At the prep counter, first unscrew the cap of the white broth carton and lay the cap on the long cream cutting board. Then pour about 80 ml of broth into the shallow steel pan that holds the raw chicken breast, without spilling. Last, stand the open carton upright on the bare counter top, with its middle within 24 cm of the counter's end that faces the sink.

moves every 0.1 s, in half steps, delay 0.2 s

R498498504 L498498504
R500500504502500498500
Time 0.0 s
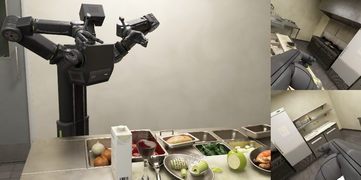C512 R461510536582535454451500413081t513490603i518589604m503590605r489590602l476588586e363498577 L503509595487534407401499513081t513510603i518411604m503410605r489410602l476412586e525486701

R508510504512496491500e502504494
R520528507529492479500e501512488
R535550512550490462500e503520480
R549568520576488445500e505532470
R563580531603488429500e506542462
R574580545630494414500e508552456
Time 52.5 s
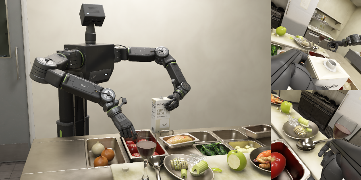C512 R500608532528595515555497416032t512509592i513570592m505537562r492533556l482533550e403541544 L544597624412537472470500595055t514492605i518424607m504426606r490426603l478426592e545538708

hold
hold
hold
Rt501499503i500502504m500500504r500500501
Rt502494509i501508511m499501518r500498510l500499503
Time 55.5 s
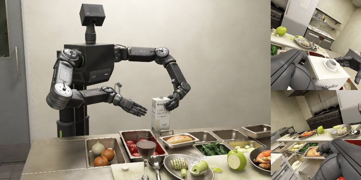C512 R512598607581543540544499410081t513489603i518589604m503590605r490590602l476588586e420578555 L544597624412537472470500595055t514492605i518424607m504426606r490426603l478426592e545538708

R500500506
hold
Lt498463490l499502501
hold
hold
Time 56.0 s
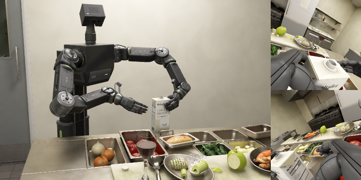C512 R513597611583538540543500410081t513489603i518589604m503590605r490590602l476588586e420582557 L544597624412537472470500595055t514492605i518424607m504426606r490426603l477426592e545538708

R498500500
hold
hold
R517514511500504500500e511528524
R539526520500510498500e522558551
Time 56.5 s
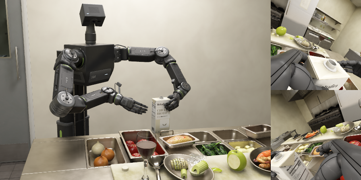C512 R513597611583538540543500410081t513489603i518589604m503590605r490590602l476588586e420582557 L544597624412537472470500595055t514492605i518424607m504426606r490426603l477426592e545538708

R568536533498512498500e538582578
R584536538498510500500e544586596 Lt497463490l501502501
R584528536500506500500e542576596
R573520531e534558585
R555512522e531534561
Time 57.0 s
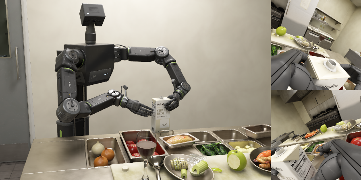C512 R525603617586538535538499408081t513489603i518589604m503590605r490590602l476588586e427597573 L544597624412537472470500595055t514492605i518424607m504426606r490426603l477426592e545538708

R541508516500502500500
R522504509
hold
hold
hold
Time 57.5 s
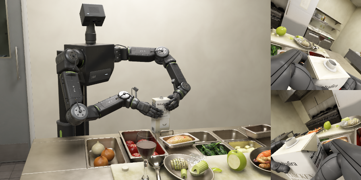C512 R536606621586537534537499407081t513489603i518590604m503590605r490590602l476588586e432602582 L544597624412537472470500595055t514492605i518424607m504426606r490426603l478426592e545538708

Rt500507501m500494500r500493500l500496502
Rt500513501m500489500r500488500l501492504
Rt499512501m500488500r500487500l500492504
Rt500500501m500488500r500487500l500494503
Rt500502502i500494502m501500500r500501500l500499500
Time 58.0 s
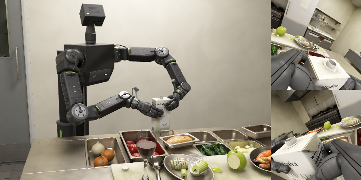C512 R536606621586537534537499407078t513495603i518591604m503581605r490581602l477582589e432602582 L544597624412537472470500595055t514492605i518424607m504426606r490426603l478426592e545538708

Rt501517504i500486504m500499500r500504500
Rt501531501i500482504m500495500r500504500l500502499
Rt501533499i499483503m500493500r500500501
Rt502530496i499482502m500490499r500494501
Ri500482502m500489499r500495500l499500500
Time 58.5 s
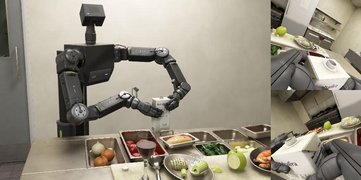C512 R536606621586537534537499407058t513508607i517581607m503576606r490580602l477578591e432602582 L544597624412537472470500595055t514492605i518424607m504426606r490426603l478426592e545538708

Ri500484501
Rt502528496i500487501r500496500
hold
Ri500490501r500498500l500502499
hold
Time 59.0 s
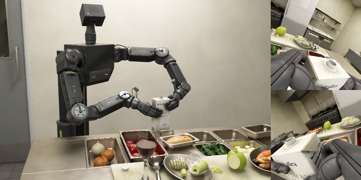C512 R536606621586537534537499407054t513508607i517576607m503575605r490575602l477576591e432602582 L544597624411537472470500595054t514492605i518424607m504426606r490426603l478426592e545538708

hold
Lt498480497i500504500m500506499r500502500l500501500
Lt501500500i500501500m500501500r500501500l500500501
Lt500501500i500499500m500499500r500499500
Lt499501500i500498500m500498500r500498500l500499500
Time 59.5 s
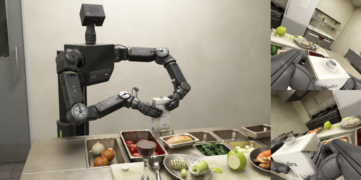C512 R536606621586537534537499407055t513508607i517576607m503575605r490575602l477575592e432602582 L544597624411537472470500595055t514493605i519425607m504426606r490426603l478426592e545538708

Lt499500500i500497500m500497500r500497500l500497499
Lt499501500i500497500m500497500r500496500
Lt499509499i499494499m500492500r500491500l499493497
Lt498517497i499493498m499488500r500490500l499491496
Lt498517496i499492497r499492500
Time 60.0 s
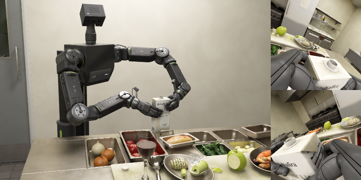C512 R536606621586537534537499407055t512508607i517576607m503575605r490575602l477575592e432602582 L544598624412537472470500595067t514499605i519418606m504421606r490420603l478422591e545538708

Lt499507498i499492497m499494499r499494499l499494497
Lt500500501l499496498
hold
Li500499500
Li501501500
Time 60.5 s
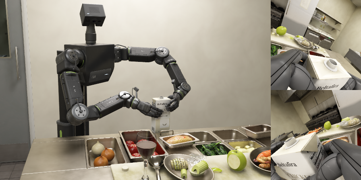C512 R536606621586537534537499407055t513508607i517576607m503575605r490575602l477576591e432602582 L544598624412537472470500595081t512513602i517410604m503410605r489410602l476413586e545538708

Lt500499500
Li500501500
hold
hold
L508496506500496500500
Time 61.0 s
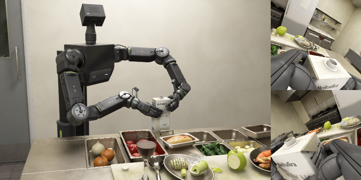C512 R536606621586537534537499407055t513508607i517576607m503575605r490575602l477576591e432602582 L544598624412537472470500595081t513510603i518411604m503410605r489410602l476412586e545538708

L529492513500488500500
L555484526500478500500
Rt501529496i500491501 L576478539500468500500
R498488502 L584470550500462500500
R498472502 L581460560500460500500
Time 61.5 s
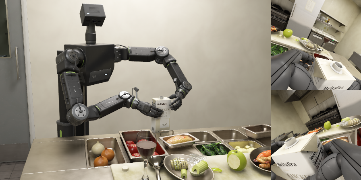C512 R536606621586537534537499407055t513508607i517576607m503575605r490575602l477577591e432602582 L553596628415537462459500591081t512511603i517411604m503410605r489410602l476412586e545537713

R500448498502500500500e506502508 L567458563500464500500
R502424490506502500500e514500507 L549458558500468500500
R507424472514504503500 L534464547500476500500
R518442449524508507500 L523472533500482498500
R527468431534512508500 L515482521500488500500
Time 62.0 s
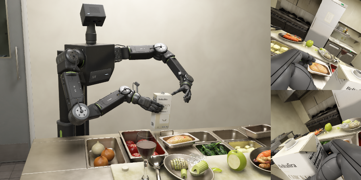C512 R537594619586537535536505407055t511508606i517576607m503575605r489575602l477577591e434601582 L568587641429537440435500576081t512511603i517411604m503410605r489410602l476412586e542532729

R533486422538514510500t504529496r500498500 L506492510500494500500
R532496420540514510500e515482483
R533498422540514510500e517480481
R531500427540514510500e517480483
R527502433540512510500
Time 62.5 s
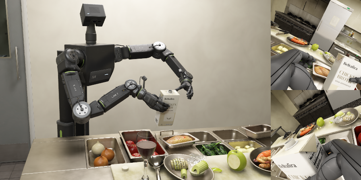C512 R545592603586534537526533409055t511508606i517577607m503575605r489576602l477577591e438598579 L570586643432537437432500573081t512511603i517411604m503410605r489410602l476412586e541531733

R521506443540510510500
R516512457542508510500t506529496r500497501
R511516469542508508500
R507518482542506508500r500496500
R502522492542504508500
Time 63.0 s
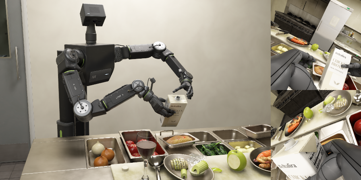C512 R551594592587529541516562423055t512508606i518577607m503575605r489576603l477577591e441595578 L570586643432537437432500574081t512511603i517411604m503410605r489410602l476412586e541531733

R498526500544502508500
R496528508544500508500e498506506
R494530510544500508500e498506506
R494526510540500506500
R494522508534500504500
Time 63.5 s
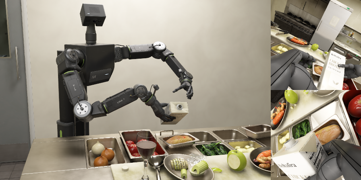C512 R551600592586520547509584447055t512508606i518577607m503575605r489575602l477577591e441597580 L570586643432537437432500574081t512511603i517411604m503410605r489410602l476412586e541531733

R494516506524500503500
R496508504514500501500
hold
hold
R496496500502500500500
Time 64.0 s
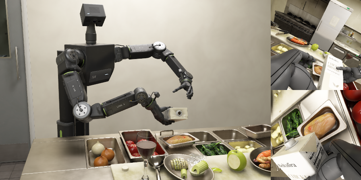C512 R551604594585514550507592462055t512508607i518577607m503575605r489575602l477577591e440598581 L570586643432537437432500574081t512511603i517411604m503410605r489410602l476412586e541531733

hold
hold
hold
R496498498502500500500
hold
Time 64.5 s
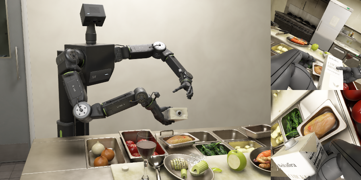C512 R551603594585514550507592462055t512508607i518577607m503575605r489575602l477577591e440598581 L570586643432537437432500574081t512511603i517411604m503410605r489410602l476412586e541531733

Rt506529496i499492501r499497501
hold
hold
hold
hold
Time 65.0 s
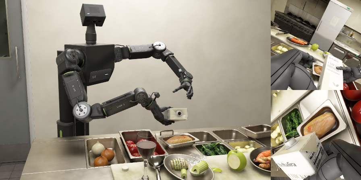C512 R551604594585514550507593463055t513508607i517577607m503575605r489575603l477577591e440598581 L570586643432537437432500574081t512511603i517411604m503410605r489410602l476412586e541531733

hold
hold
hold
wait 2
Rt504529496r501497500
hold
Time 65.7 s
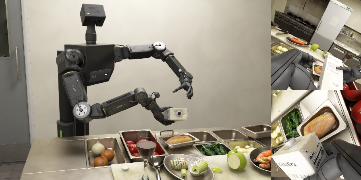C512 R551604594585514550507593463055t513508607i517577607m503575605r489575603l477577591e440598581 L570586643432537437432500574081t512511603i517411604m503410605r489410602l476412586e541531733

hold
hold
hold
hold
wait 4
Rt503528496
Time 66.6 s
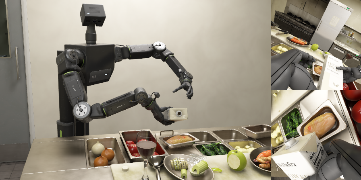C512 R551604594585514550507593463055t513508607i517577607m503575605r489575603l477577591e440598581 L570586643432537437432500574081t512511603i517411604m503410605r489410602l476412586e541531733

hold
hold
hold
hold
hold
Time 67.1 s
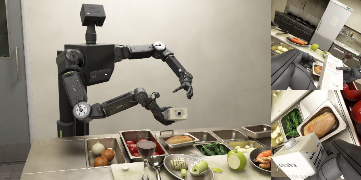C512 R551604594585514550507593463055t512508606i517577607m503575605r489576603l477577591e440598581 L570586643432537437432500574081t512511603i517411604m503410605r489410602l476412586e541531733

hold
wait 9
Rt505529496
hold
hold
hold
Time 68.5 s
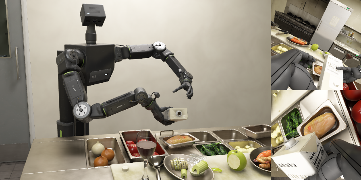C512 R551604594585514550507593463055t512508607i517577607m503575605r489575603l477577591e440598581 L570586643432537437432500574081t512511603i517411604m503410605r489410602l476412586e541531733

hold
hold
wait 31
R496498502506504498500
R494500502512506497500
R494506502516506497500
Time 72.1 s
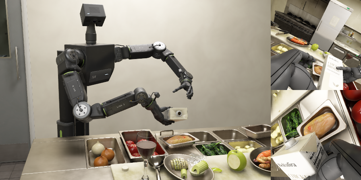C512 R551604594586514550507593463055t513508607i517577607m503575605r489575603l477577591e440598581 L570586643432537437432500574081t512511603i517411604m503410605r489410602l476412586e541531733

R494514502520504501500
R496520502522502503500
R496520500524500503500
R496520498524500503500
R496520498522500503500
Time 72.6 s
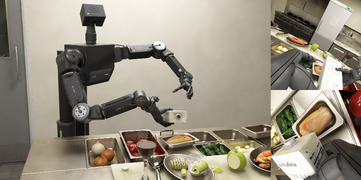C512 R551607594587507549505597477055t513508607i517577607m503575605r490575603l477577591e439600584 L570586643432537437432500574081t512511603i517411604m503410605r489410602l476412586e541531733

R496520500520500503500
R496516500516500501500
R496512500512500501500
R498506500510500502500t501529494i500485500r500497499l500499500
hold
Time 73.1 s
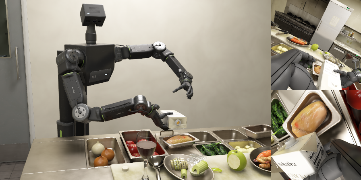C512 R551611594587502550503600491055t513508607i517577607m503575605r490575603l477577591e438601585 L570586643432537437432500574081t512511603i517411604m503410605r489410602l476412586e541531733

hold
R496498500t502530494i500486500m500489499r500495500l500501500
hold
hold
hold
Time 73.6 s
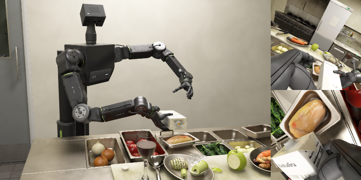C512 R551612594587502550502600493054t512509606i518575607m503575605r489576602l477574592e438601585 L570586643432537437432500574081t512511603i517411604m503410605r489410602l476412586e541531733

hold
R496496498
R494494498
hold
hold
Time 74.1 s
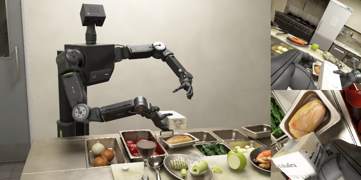C512 R550612594587502550502600492054t511509606i518575607m503575605r489576602l477575592e438601585 L570586643432537437432500574081t512511603i517411604m503410605r489410602l476412586e541531733

hold
hold
hold
hold
hold
